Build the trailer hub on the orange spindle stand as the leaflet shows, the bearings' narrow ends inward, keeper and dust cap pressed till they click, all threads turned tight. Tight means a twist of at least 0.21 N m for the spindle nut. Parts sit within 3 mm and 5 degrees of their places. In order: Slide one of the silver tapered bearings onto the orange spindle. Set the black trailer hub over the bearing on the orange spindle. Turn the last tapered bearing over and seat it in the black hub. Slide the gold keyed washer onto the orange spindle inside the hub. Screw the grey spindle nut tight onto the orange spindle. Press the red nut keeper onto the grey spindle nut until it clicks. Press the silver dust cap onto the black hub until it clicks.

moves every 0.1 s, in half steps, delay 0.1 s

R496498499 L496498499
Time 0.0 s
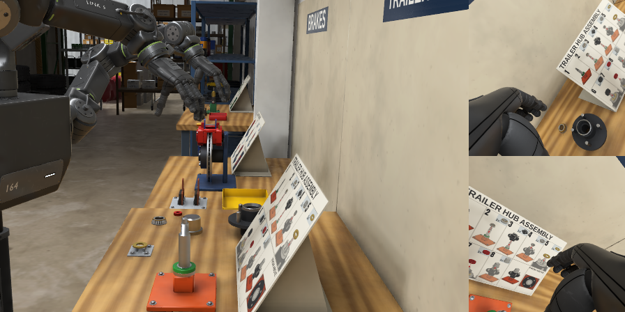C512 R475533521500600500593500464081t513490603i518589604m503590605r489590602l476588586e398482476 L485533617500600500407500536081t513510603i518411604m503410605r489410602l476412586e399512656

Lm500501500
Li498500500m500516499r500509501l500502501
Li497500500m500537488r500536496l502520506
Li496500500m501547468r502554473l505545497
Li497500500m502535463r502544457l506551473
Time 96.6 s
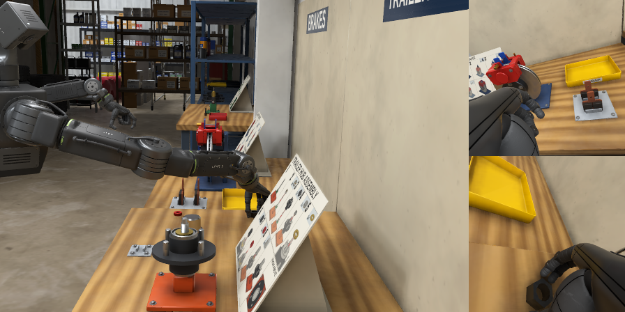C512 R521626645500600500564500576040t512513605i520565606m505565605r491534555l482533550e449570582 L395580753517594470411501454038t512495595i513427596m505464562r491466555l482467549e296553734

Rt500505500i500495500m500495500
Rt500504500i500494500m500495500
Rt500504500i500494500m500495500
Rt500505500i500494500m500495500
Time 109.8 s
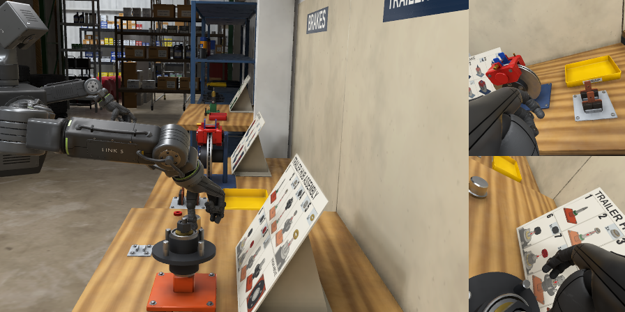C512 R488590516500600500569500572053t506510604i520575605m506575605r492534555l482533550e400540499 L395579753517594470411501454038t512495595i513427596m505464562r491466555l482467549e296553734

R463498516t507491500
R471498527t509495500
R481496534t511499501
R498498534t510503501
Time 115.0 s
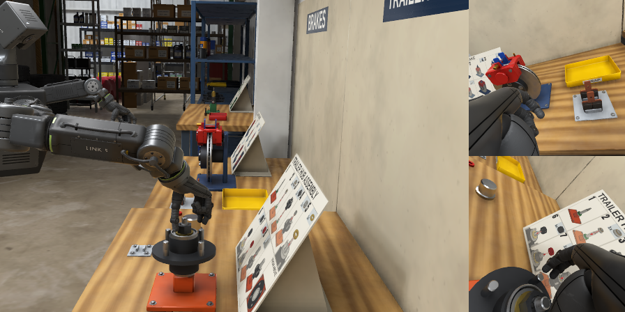C512 R481590515500600500569500572062t512501604i520575605m506575605r492534555l482533550e394538498 L395580753517594470411501454038t512495595i513427596m505464562r491466555l482467549e297553734

Rt501500500i499502500m499496499
Rt501495500i497507500m499481492
Rt500491499i494511499m499465474
Rt500489499i494511499m500468463
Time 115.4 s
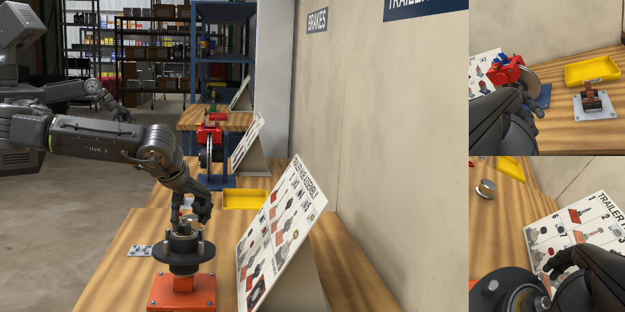C512 R481590515500600500569500572060t512501605i519578606m505569603r492534555l482533550e394538498 L395579753517594470411501454038t512495595i513427596m505464562r491466555l482467549e297553734

Rt500492499
Ri498502499m501495485
Rm501498494
Rm500500496
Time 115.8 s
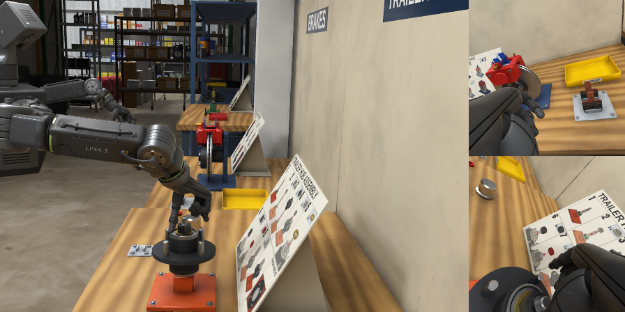C512 R481590515500600500569500572059t512490603i513587605m505537566r492534555l482533550e394538498 L395579753517594470411501454038t512495595i513427596m505464562r491466555l482467549e297553734

Rt500502501i499497501m500500497
R498498498500496500500t500508501i499492500
R496498496500492500500t500512501i500489500
R493498495502486500500t500511501i500491500
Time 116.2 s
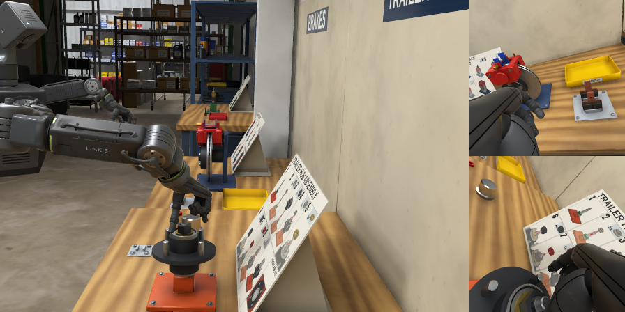C512 R481590515500600500569500573055t512492604i512582606m505537563r492534555l482533550e394538498 L395579753517594470411501454038t512495595i513427596m505464562r491466555l482467549e297553734

R491500493502478500500t500508500i500490500
R489500493502470500500t500506499i500496500
R489502491500464500500t500508499i500497499
R489500491500464500500t500499500
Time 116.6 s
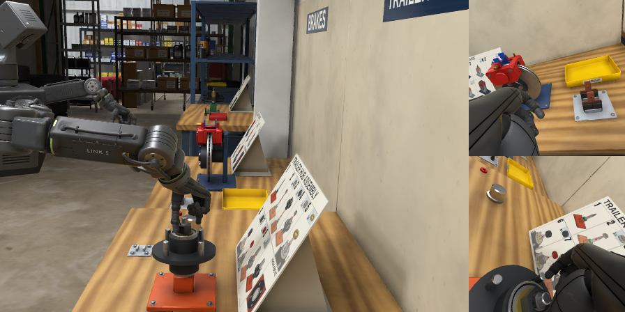C512 R480590514500600501559500581035t512506605i512569606m505536563r492534555l482533550e396540498 L395579753517594470411501454038t512495595i513427596m505464562r491466555l482467549e297553734

R489500491500468500500t501504500i501491499m500500499r500500499l500500499
R491500493500474500500t500501500i500498501m500500499r499500500
R493500495500482500500i500499501m500501500r500500501
Rt500503499m500500501r500500501
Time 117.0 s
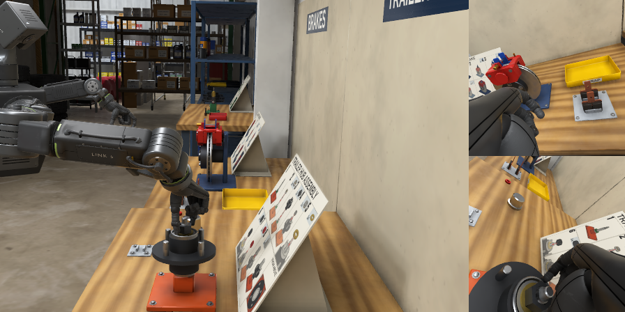C512 R479590512500600501544499590029t513509605i513565605m505537562r491534555l482533550e399541499 L395579753517594470411501454038t512495595i513427596m505464562r491466555l482467549e297553734

Rt500507499i500493499m500500499r500500499
Rt500502500i500500499m500499500r500500499l501500500
Ri500502500
Rm500500501r500500501
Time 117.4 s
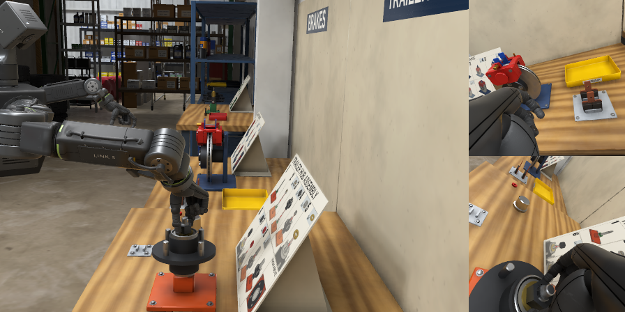C512 R479591512500600501542500591024t513513604i513564605m505536562r492533555l482533550e399542499 L395579753517594470411501454038t512495595i513427596m505464562r491466555l482467549e297553734

hold
Rt500503500i500497500
Rt500506500i500495500
Ri500495500
Rt500505500i500494500
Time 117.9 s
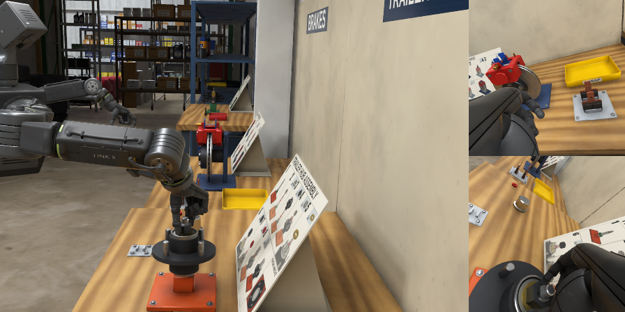C512 R479591512500600500542500591022t513515605i513563606m505536563r492533556l482533550e399542499 L395579753517594470411501454038t512495595i513427596m505464562r491466555l482467549e297553734

Rt500504500i500494500
Rt500504500i500494500
Rt500499500i500494500
Rt500502499i500497499
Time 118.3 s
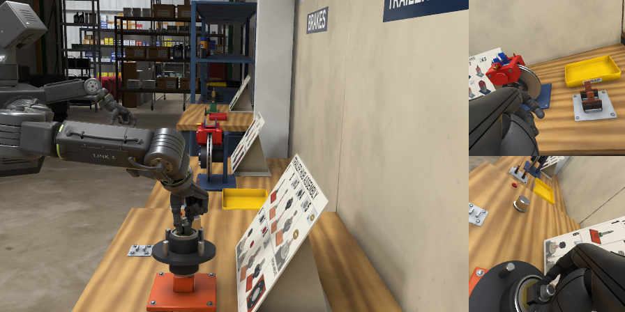C512 R479591512500600500542500591016t513518605i513557606m505536563r492533556l482533550e399542499 L395579753517594470411501454038t512495595i513427596m505464562r491466555l482467549e297553734

Rt501517495i502483494m500500498r500500498l500500499
Rt503533488i505470486m500500497l500500498
R498498498500504500500t505541480i508463478r500500497
R498498498500524500500m500500497l501500498
R498498500500548500500i507463478m500500497r500500498l501500498
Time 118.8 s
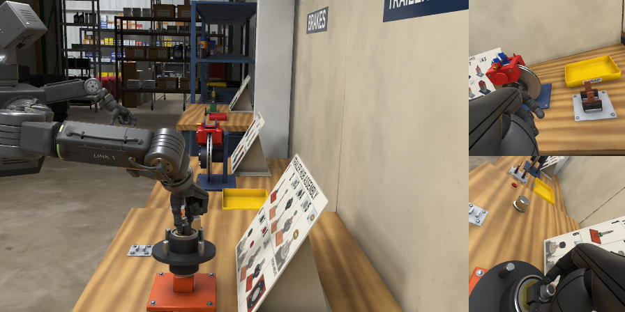C512 R479591512500600500543500590012t513521604i513555605m505537560r492533553l482533548e398541499 L395579752517594470411501454038t512495595i513427596m505464562r491466555l482467549e297553734

R498498500500566500500r500500498
R498498500500574500500m500500497r500500498l500500498
R498498498500578500500
R498498498500578500500t507539480m500500497r500500498l500500498
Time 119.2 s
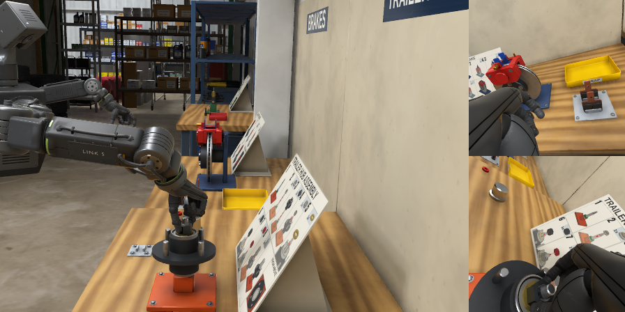C512 R479591512499600500571501571012t511521604i513556605m505537556r492533551l483533546e391537497 L395579753517594470411501454038t512495595i513427596m505464562r491466555l482467549e297553734

R498498498500578498500
R498498498500578498500
R498498498500580498500t509539480m500501499r500501498l500501499
R500498498500580498500
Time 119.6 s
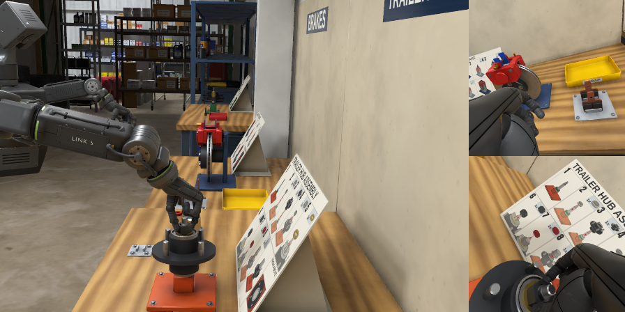C512 R479591512499600500594501534012t509522604i514556605m505537554r492533549l482533544e386526499 L395580753517594470411501454038t512495595i513427596m505464562r491466555l482467549e297553734

R500498498500580500500
R498498498502578500500
R498498498502578500500e537422548
R498498498500580498500t513539480m500500499r500501499l500501499
